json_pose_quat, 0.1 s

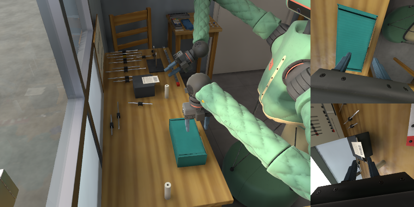R 686 27 899, 77 31 -55, -53 -18 -83, 30. L 516 433 905, -5 -2 -100, -96 -28 5, 64. Camera 549 1138 1601, 15 -76 -64, -98 -17 -2
{"right": {"position": [0.686, 0.027, 0.899], "rotation": [0.395, -0.723, 0.505, -0.258], "gripper": 0.030}, "left": {"position": [0.516, 0.433, 0.905], "rotation": [0.021, 0.800, -0.600, -0.014], "gripper": 0.064}}

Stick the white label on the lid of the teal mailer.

{"right": {"position": [0.697, 0.022, 0.875], "rotation": [0.399, -0.717, 0.499, -0.278]}, "left": {"position": [0.516, 0.433, 0.904]}}
